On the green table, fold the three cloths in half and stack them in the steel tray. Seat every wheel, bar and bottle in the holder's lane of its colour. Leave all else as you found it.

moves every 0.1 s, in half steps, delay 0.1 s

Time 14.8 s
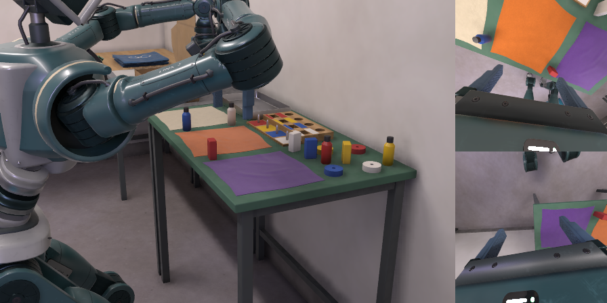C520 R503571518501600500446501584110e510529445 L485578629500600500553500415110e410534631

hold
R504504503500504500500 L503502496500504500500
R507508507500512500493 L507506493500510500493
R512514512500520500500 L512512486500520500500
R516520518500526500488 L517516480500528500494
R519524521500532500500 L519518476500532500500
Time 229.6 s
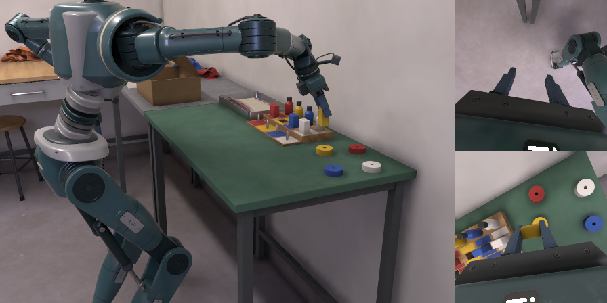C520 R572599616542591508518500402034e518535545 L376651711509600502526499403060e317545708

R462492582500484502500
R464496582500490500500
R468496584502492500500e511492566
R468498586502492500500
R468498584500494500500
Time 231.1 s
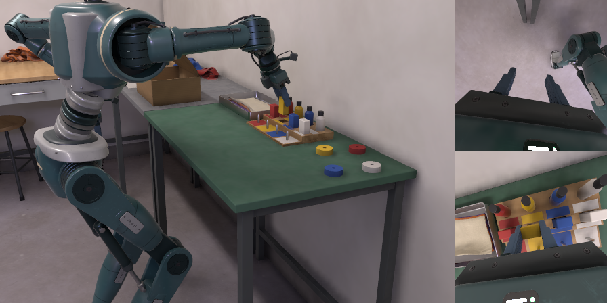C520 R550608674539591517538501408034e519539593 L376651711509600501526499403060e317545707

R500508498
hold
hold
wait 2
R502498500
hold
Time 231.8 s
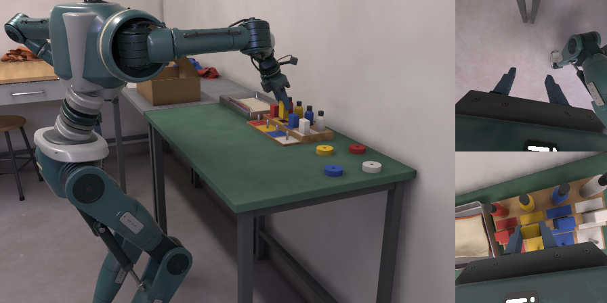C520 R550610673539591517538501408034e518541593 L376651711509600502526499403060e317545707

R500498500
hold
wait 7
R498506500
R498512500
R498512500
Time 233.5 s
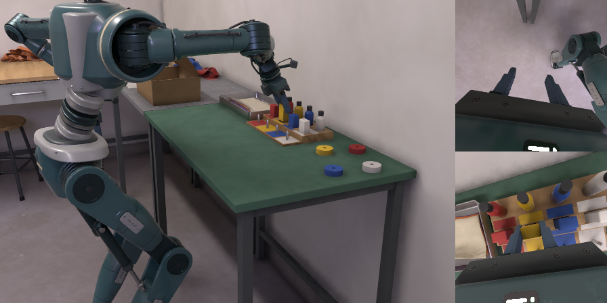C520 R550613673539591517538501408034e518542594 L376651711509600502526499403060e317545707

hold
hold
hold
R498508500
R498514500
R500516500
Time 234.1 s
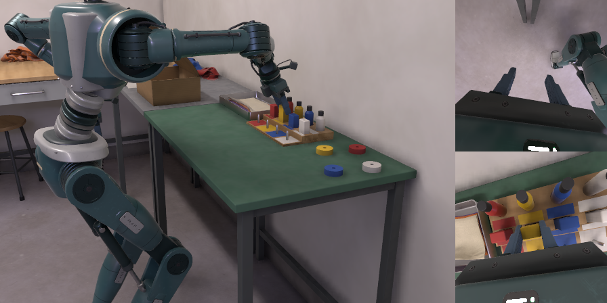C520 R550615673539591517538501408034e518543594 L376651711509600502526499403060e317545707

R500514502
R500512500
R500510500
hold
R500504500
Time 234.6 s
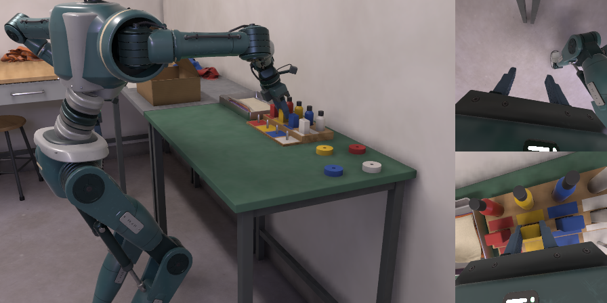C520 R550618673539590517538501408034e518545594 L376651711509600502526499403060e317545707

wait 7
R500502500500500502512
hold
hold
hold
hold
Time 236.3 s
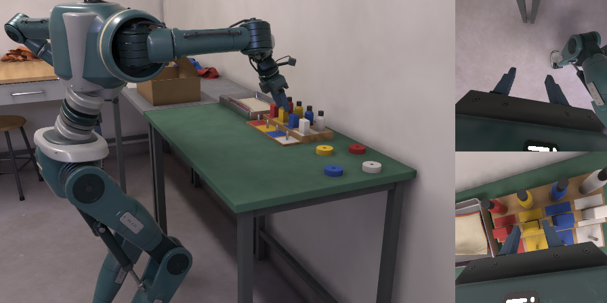C520 R548609672539591517538501408046e519541592 L376651711509600501526499403060e317545707

R521478434498500500503
R531496422e512490431
R531502422500500500503e508490428
R533504422
R533504422
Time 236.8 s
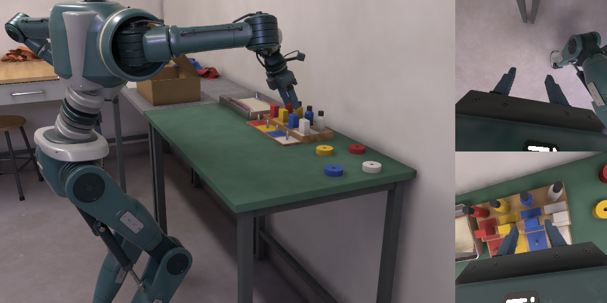C520 R554604653539591517538501408054e522535575 L376651711509600502526499403060e317544708

R533504422
R533504422500500500505
R533504422
R533504422498500500504
R533512422e488504444
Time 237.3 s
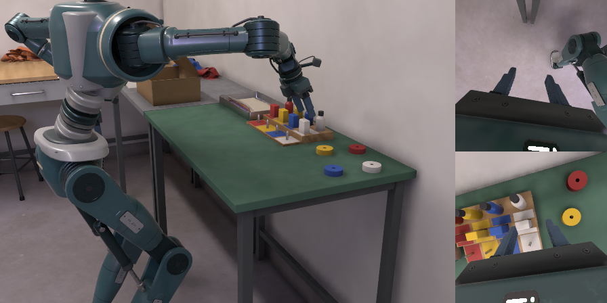C520 R563605632539591517539501408063e521537556 L376651711509600502526499403060e317545708

R535522426500500500506e487506450
R534530430500500500500e488510458
R533534434498500500503
R528530445
R521522463
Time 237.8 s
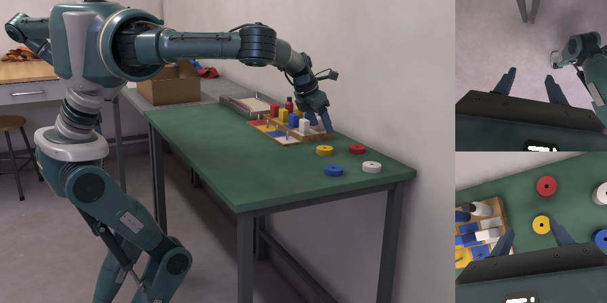C520 R572612613539591516539500408072e518539543 L376651711509600502526499403060e317545708

R511510481
R503502494
hold
hold
R500500500
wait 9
R502516500500500500496
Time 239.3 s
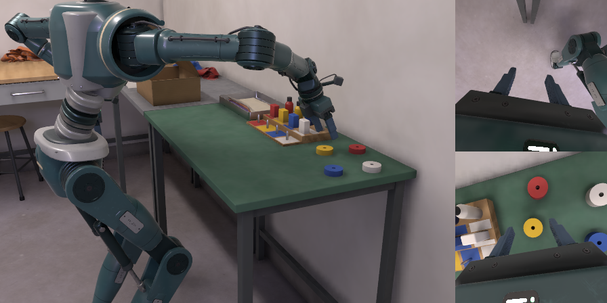C520 R574614610539591516539500408072e517540540 L376651711509600502526499403060e317545708

R502530502
R502538502502500500500
R500540500
R500538500
R500532500
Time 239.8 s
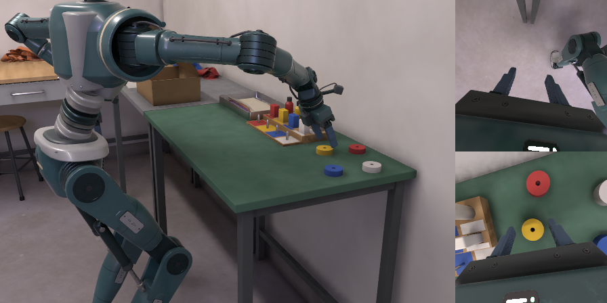C520 R574621610539591517539500408068e517543542 L376651711509600502526499403060e317545708

R500524500500500500497
R500514500
R500506500
hold
hold
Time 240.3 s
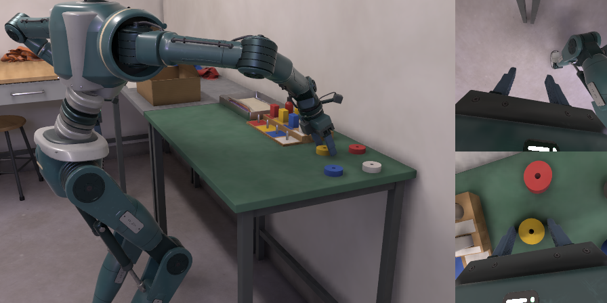C520 R574627610539591517539501408065e518546543 L376651711509600502526499403060e317545708

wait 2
R500500500500500500495
hold
R500500500500500500495
hold
R500500500500500500495
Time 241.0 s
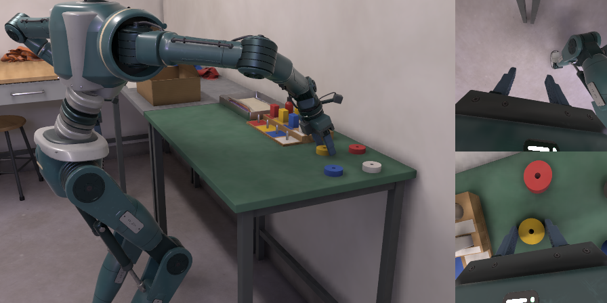C520 R574627610539591517539501408056e518546543 L376651711509600502526499403060e317545708

hold
R500500500500500500495
hold
hold
hold
R500500500500500500495
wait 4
R498502500
hold
hold
hold
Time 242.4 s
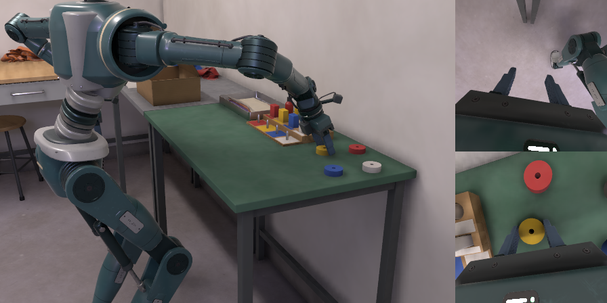C520 R574627610539591517539500408049e518546543 L376651711509600502526499403060e317545708

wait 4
R500484500
R495466503e499480494
R478452515
R456450524
R443454532
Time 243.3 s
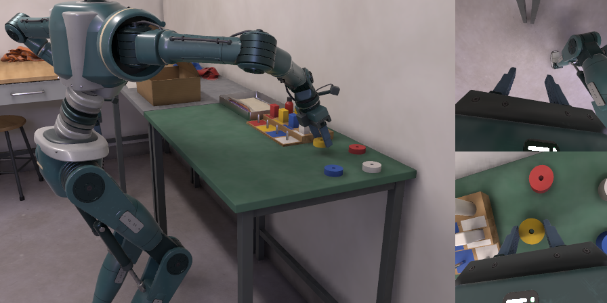C520 R571620612539591517539501408049e517542542 L376651711509600502526499403060e317544708

R438462538
R441474546
R446480557
R454488566e515488549
R459496573
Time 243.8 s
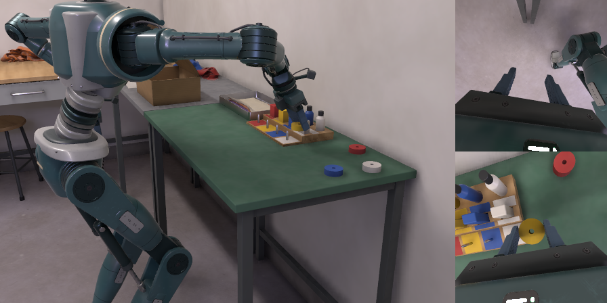C520 R555611624539590517539500408049e518539545 L376651711509600502526499403060e317544708

R463500576
R467502576
R467502574
R465502576
R465500576e502496573
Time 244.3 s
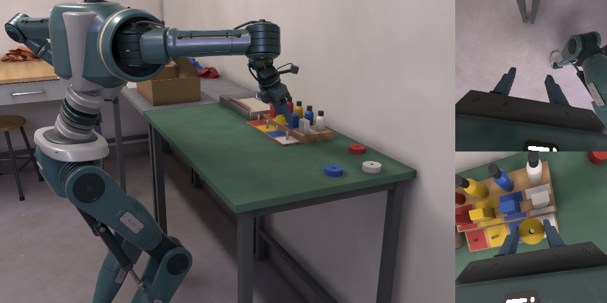C520 R546611644539591517539500408049e522539563 L376651711509600502526499403060e317545708

R465500576
R467504574
R468510572
R476518555
R483520536
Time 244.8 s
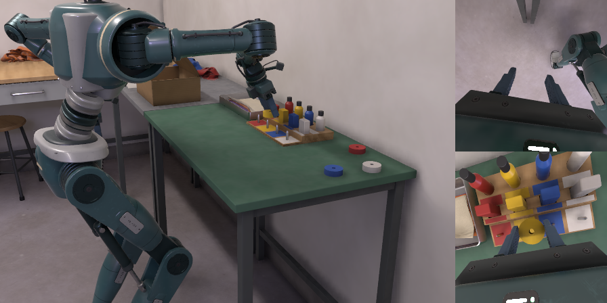C520 R537613664539591516539500408049e521540583 L376651711509600501526499403060e317545707

R492514517
hold
hold
hold
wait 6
R502502502
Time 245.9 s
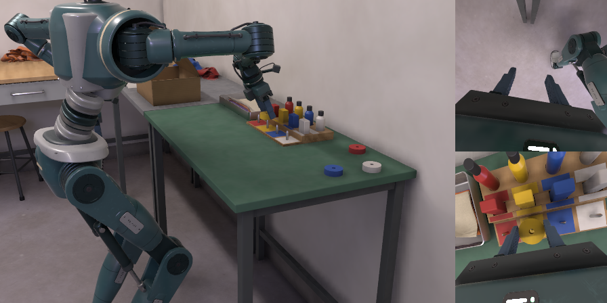C520 R536615667539590517539500408049e520543588 L376651711509600502526499403060e317545707

R504504503
R504508503
R502510500
R500510500
R498508500
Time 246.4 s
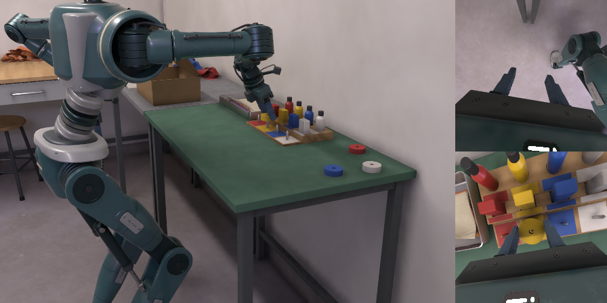C520 R536617668539590517539500408049e520543588 L376651711509600502526499403060e317545707

R498510500
R500512500
R500510500
R500506500
R500504500
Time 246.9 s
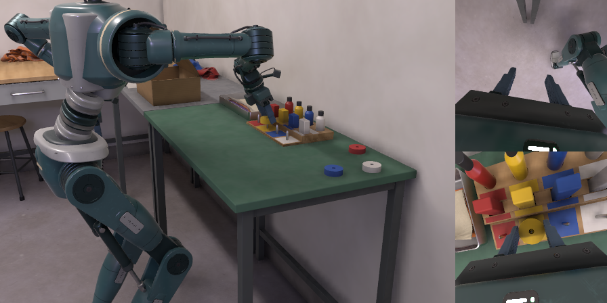C520 R536620668539590517539500408049e520545589 L376651711509600502526499403060e317545707

hold
hold
hold
R500506500
R500514500
R500518500
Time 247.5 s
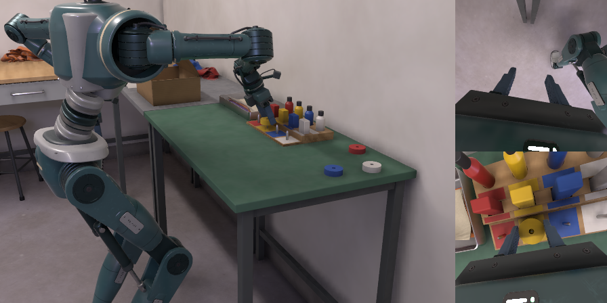C520 R536621668539590517539500408049e520546589 L376651711509600502526499403060e317545707

R500518500
R498514500
R500510500
R500506500
R500504500
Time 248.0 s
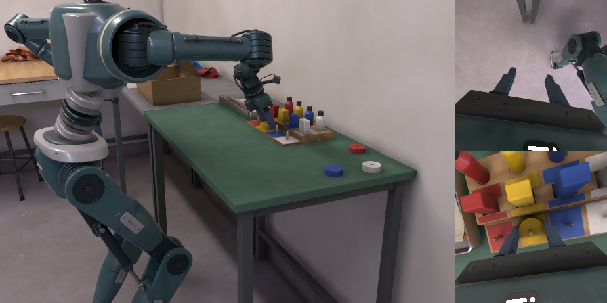C520 R536625668539590517539500408049e519548590 L376651711509600502526499403060e317545707

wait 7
R500502500500500500510
R500500500500500500508
hold
hold
hold
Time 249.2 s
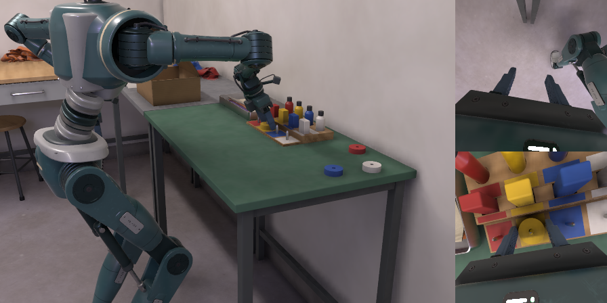C520 R536625668539590517539500408057e519548590 L376651711509600502526499403060e317545707

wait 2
R500480500
R502458500e503470496
R503436494
R506428483
R520446458
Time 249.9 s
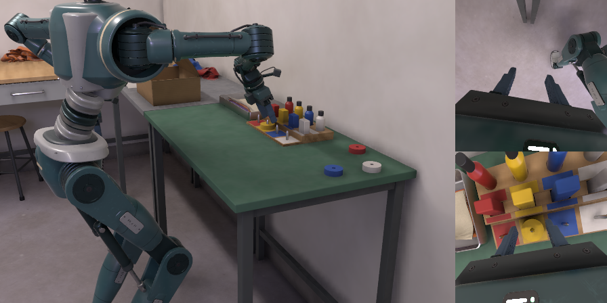C520 R537617667539590517539500408057e520543588 L376651711509600501526499403060e317545707

R531472434500500500503
R535492420
R536496418500500500504
R536498418e499490419
R536500418
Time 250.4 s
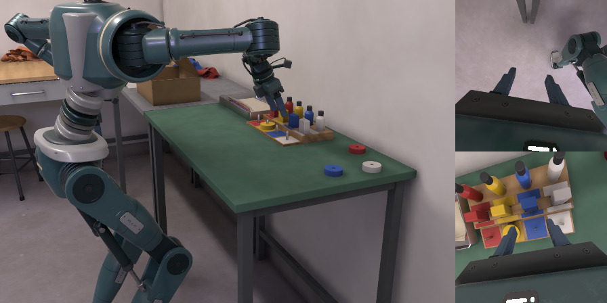C520 R544609650539590517539500408061e522538570 L376651711509600502526499403060e317545707

R536500418
R538500418498500500503
R543498421
R550502428
R564506446500504500500e492500473
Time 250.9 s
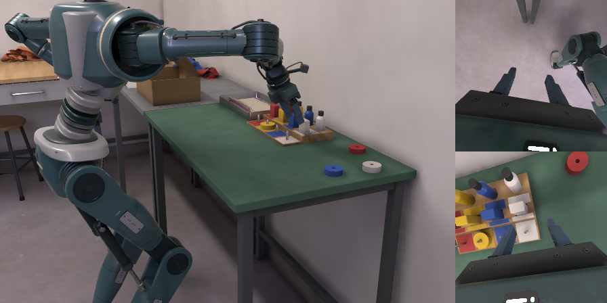C520 R554609628539590517539500408064e520538549 L376651711509600502526499403060e317545708

R578508464500508500504
R586510476500508500500
R586512478500508500500
R586512478500508500500
R586510478500508500503
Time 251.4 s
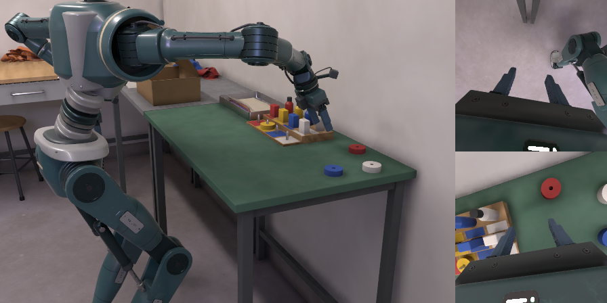C520 R575611618540591515534500406068e519540548 L376651711509600502526499403060e317544708

R586510478500508498500
R582512479500508498500
R567510483500506500500
R548506489500504500500
R525502493
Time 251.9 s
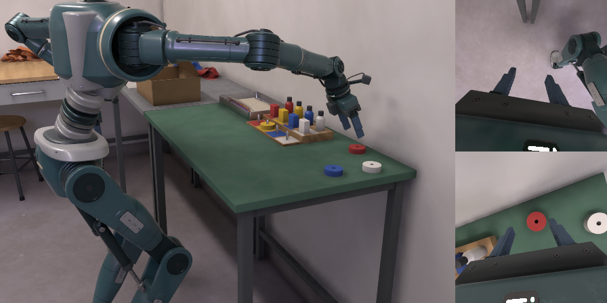C520 R596614612540591512527501404071e521544558 L376651711509600502526499403060e317545708

R506500499500502498500
hold
hold
hold
hold
hold
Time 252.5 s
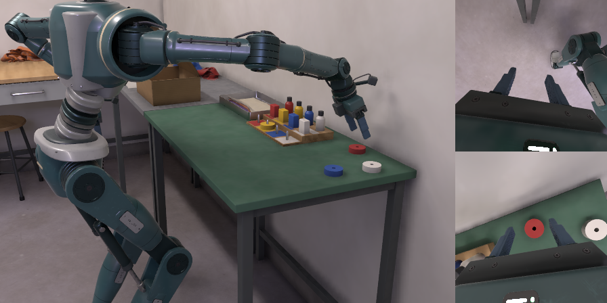C520 R599614612541591511526500403071e522545560 L376651711509600502526499403060e317545708

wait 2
R500514498500500500497
R501530496498500500495
R500538498
R500538498
R500536500
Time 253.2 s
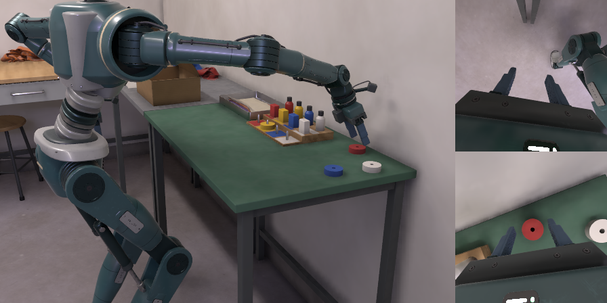C520 R600620611541591510526500403066e522548561 L376651711509600502526499403060e317545708

R500530500
R500522500
R500514500
R500508500
hold
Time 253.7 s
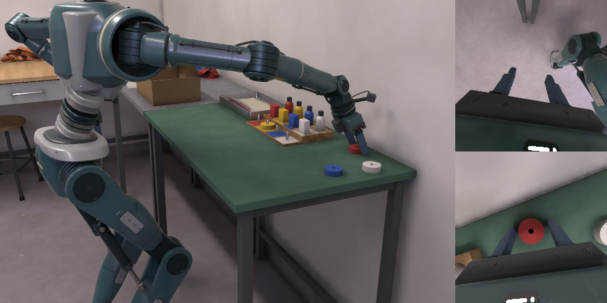C520 R600627611541591510526499403066e521552563 L376651711509600502526499403060e317544708

hold
hold
R500498500500500500495
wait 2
R500500500500500500495
hold
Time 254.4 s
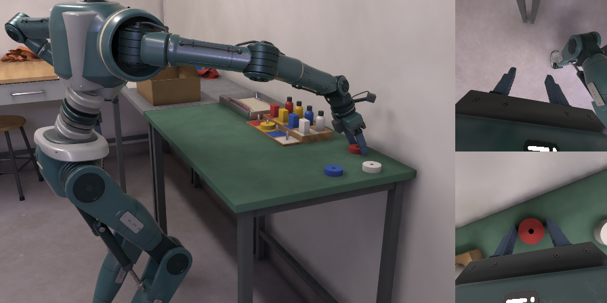C520 R600627611541591511526499403057e521552563 L376651711509600502526499403060e317545708

R500500500500500500495
hold
R500500500500500500495
hold
R500500500500500500495
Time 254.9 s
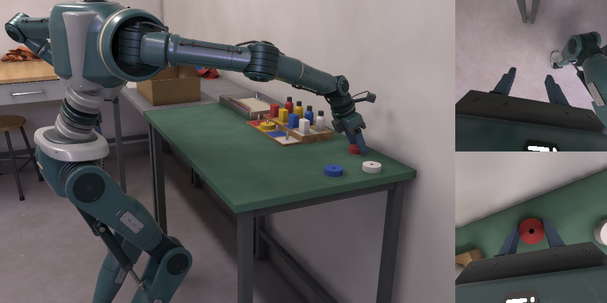C520 R600627611541591510526499403049e521552563 L376651711509600502526499403060e317545708

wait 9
R498482500
R492464501
R465456507500496500500e499464464
R436462511500494500500e495460449
R419470515500492502500e493462449
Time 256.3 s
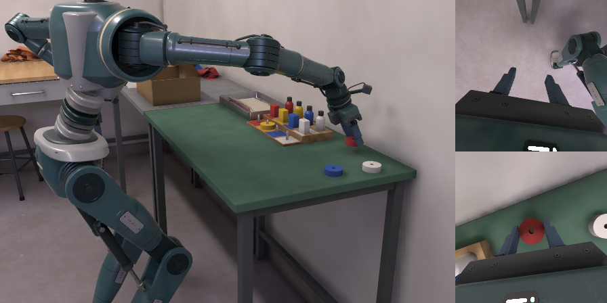C520 R594620612541590511528500404049e521547559 L376651711509600502526499403060e317545708

R413478516500492502500
R411482516500492502500
R411482516500492502500
R411482518500490502500
R412484522500492500500
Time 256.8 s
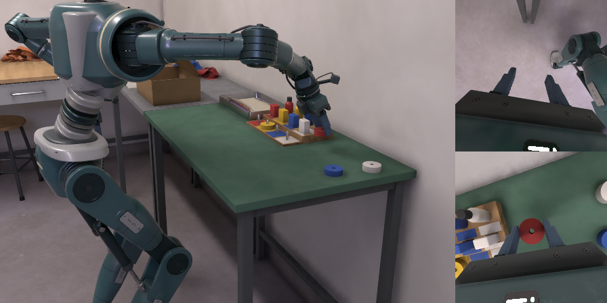C520 R573614616540591514534500406049e519540546 L376651711509600502526499403060e317545708

R420488537500494500500
R432490555500496502500
R448494571
R458500581500498500500e518492573
R462502586
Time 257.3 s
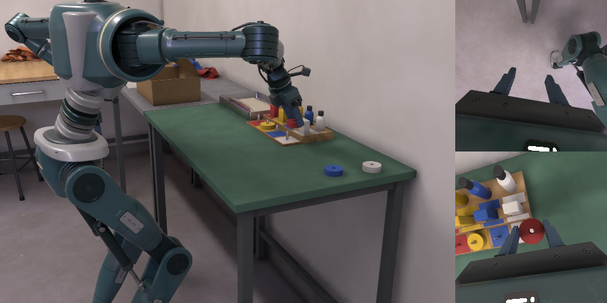C520 R552611630539591516539500408049e520539549 L376651711509600502526499403060e317545708

R464500586
R462500586
R462500586
R462500584
R464500584e492500584
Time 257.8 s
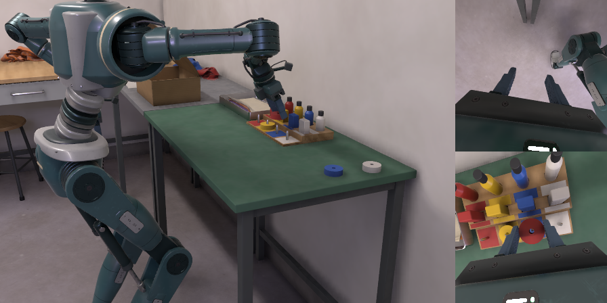C520 R542611653539591516539500408049e522539571 L376651711509600502526499403060e317544708

R464500584
R464498584
R462504582
R465508580
R471516563
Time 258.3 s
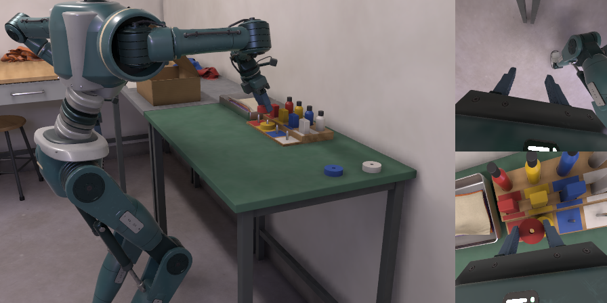C520 R534611674539591516539499408049e518541594 L376651711509600502526499403060e317544708

R480520542
R491512521502500500500
hold
R500500500
hold
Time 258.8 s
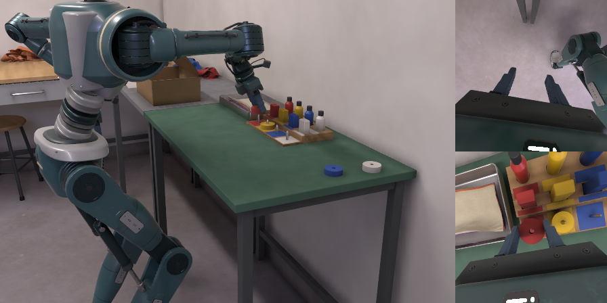C520 R529614684539591517539500408049e514544604 L376651711509600502526499403060e317544708

hold
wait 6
R502504500
R504510501
R504512501
R502510500
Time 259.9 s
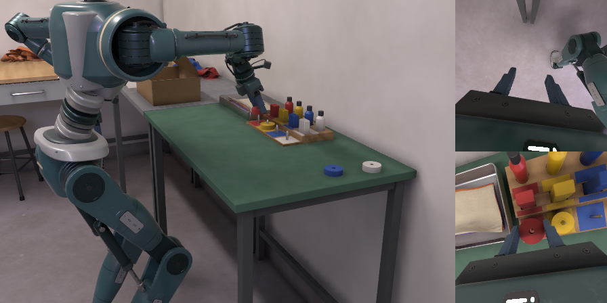C520 R530616684539591517539500408049e514545604 L376651711509600502526499403060e317544708

R500508500
R500510500
R500510500
R498510500
R498510500
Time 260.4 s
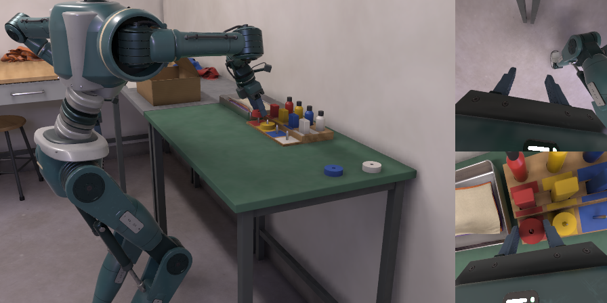C520 R530618684539591517539500408049e514546604 L376651711509600502526499403060e317544708

R500508500
hold
hold
hold
R500508500
R500516500
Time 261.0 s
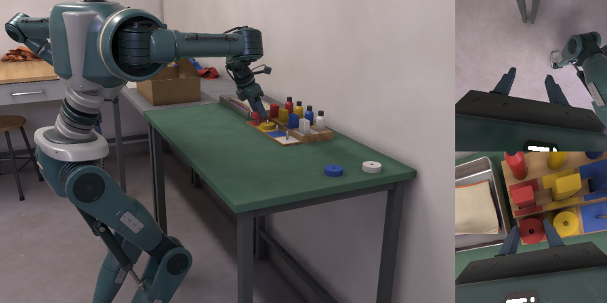C520 R530620684539591517539500408049e514547604 L376651711509600502526499403060e317544708

R500518500
R500516500
R500514500
R500510500
R500506500
